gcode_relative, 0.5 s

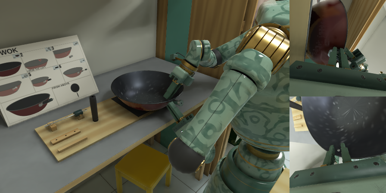R 373 153 107, 35 39 -85, 1 -91 -42, 20. L 349 173 75, 80 -21 56, -50 26 82, 8. Base. Camera 24 830 537, 49 -71 -50, -82 -57 1

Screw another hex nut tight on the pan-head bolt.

T1 G91 G1 X-1.8 Y3.2 Z-7.5 A0.0 B0.0 C-0.5 S13.6
T2 G91 G1 X0.0 Y0.0 Z0.0 A0.0 B0.0 C0.0 S0.3
